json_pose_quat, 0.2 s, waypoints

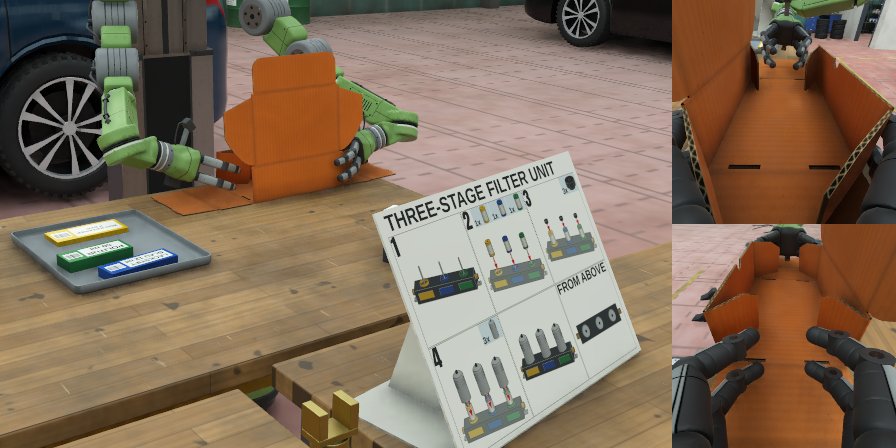R 499 -141 46, -2 92 -38, 100 5 7, 41, tips 19 -29 147, 18 28 146, -18 28 147, -18 -28 146. L 496 100 41, 2 -98 -21, -100 -2 0, 126, tips 19 82 140, 18 -78 141, -18 -80 141, -18 84 139. Base. Camera 2145 -1054 602, -76 56 -33, 58 81 3
{"right": {"position": [0.499, -0.141, 0.046], "rotation": [0.383, -0.558, -0.617, -0.402], "gripper": 0.041, "thumb": [0.019, -0.029, 0.147], "index": [0.018, 0.028, 0.146], "middle": [-0.018, 0.028, 0.147], "ring": [-0.018, -0.028, 0.146]}, "left": {"position": [0.496, 0.100, 0.041], "rotation": [0.440, 0.555, -0.545, 0.448], "gripper": 0.126, "thumb": [0.019, 0.082, 0.140], "index": [0.018, -0.078, 0.141], "middle": [-0.018, -0.080, 0.141], "ring": [-0.018, 0.084, 0.139]}, "base": [0.000, 0.000, 0.000]}

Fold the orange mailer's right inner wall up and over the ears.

{"right": {"position": [0.499, -0.170, 0.050], "rotation": [0.327, -0.474, -0.698, -0.425], "gripper": 0.052, "thumb": [0.019, -0.033, 0.147], "index": [0.018, 0.034, 0.146], "middle": [-0.018, 0.034, 0.146], "ring": [-0.018, -0.034, 0.146]}, "left": {"position": [0.494, 0.099, 0.037], "rotation": [0.444, 0.551, -0.549, 0.445], "thumb": [0.018, 0.071, 0.145], "index": [0.018, -0.061, 0.147], "middle": [-0.018, -0.051, 0.149], "ring": [-0.018, 0.056, 0.148]}}
